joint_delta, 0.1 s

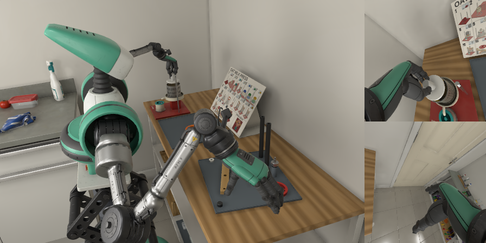R joints -6 62 58 117 53 -110 28, 334 -560 326, -1 0 -100, 77 -64 0, 96, tips 15 -12 123, 21 106 124, 4 106 125, -13 107 122, -28 104 102. L joints -28 99 32 55 98 -55 -1, 462 732 246, 0 0 -100, -87 -49 0, 16, tips 15 -31 124, 22 -63 125, 4 -62 125, -13 -57 122, -28 -59 109. Torso joints 268. Base. Camera 58 -1062 816, 21 87 -44, 96 -28 -8

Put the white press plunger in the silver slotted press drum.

L499497500500502503498485t502485495i499510497m500505498r500500500
